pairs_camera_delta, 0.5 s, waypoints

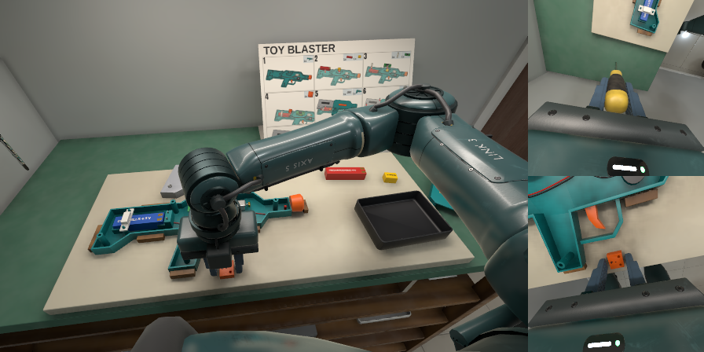R -66 157 443, 0 73 68, 99 -8 9, 33. L -443 -126 366, 0 73 69, 12 68 -72, 29. Base. Head -19 43. Camera 458, 0 -73 -68

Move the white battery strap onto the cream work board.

R: position x=-5 y=-34 z=-29 rotation rx=+0.0 ry=-0.4 rz=-0.6 grip=-7 | L: position x=+0 y=+0 z=+0 grip=-28 | base forward=+0 left=+0 turn_left=+0.0
